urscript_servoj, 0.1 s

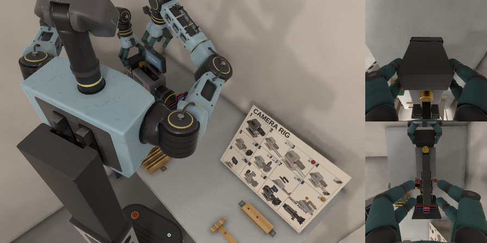R joints 81 -2 -62 75 71 -99 91, 490 106 416, 10 24 -97, 93 -36 1, 38, tips 18 -27 131, 19 27 131, -19 27 131, -19 -27 131. L joints 79 44 -92 62 -77 78 -5, 556 285 216, -9 -25 -96, 94 -35 0, 77, tips 19 46 131, 19 -48 131, -19 -48 131, -19 46 132. Torso joints 915. Base. Camera -282 -442 1113, 54 30 -78, 49 -87 0
servoj([1.4092, -0.0277, -1.0754, 1.3046, 1.2448, -1.7327, 1.5813]) # right
rq_move(168) # right
set_thumb([0.018, -0.027, 0.131]) # right
set_index([0.019, 0.027, 0.131]) # right
set_middle([-0.019, 0.027, 0.131]) # right
set_ring([-0.019, -0.027, 0.131]) # right
servoj([1.3722, 0.7704, -1.6086, 1.0908, -1.3433, 1.3613, -0.0843]) # left
rq_move(78) # left
set_thumb([0.019, 0.046, 0.131]) # left
set_index([0.019, -0.048, 0.131]) # left
set_middle([-0.019, -0.048, 0.131]) # left
set_ring([-0.019, 0.046, 0.132]) # left
set_torso([0.915])
set_base([0.000, 0.000, 0.0000])

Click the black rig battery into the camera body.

servoj([1.4083, -0.0257, -1.0752, 1.3081, 1.2449, -1.7330, 1.5824]) # right
set_thumb([0.018, -0.026, 0.130]) # right
servoj([1.3792, 0.7446, -1.6139, 1.0660, -1.3428, 1.3857, -0.0668]) # left
rq_move(112) # left
set_thumb([0.019, 0.012, 0.125]) # left
set_index([0.019, 0.002, 0.120]) # left
set_middle([-0.019, 0.003, 0.119]) # left
set_ring([-0.019, -0.002, 0.120]) # left
set_base([0.000, 0.000, 0.0001])
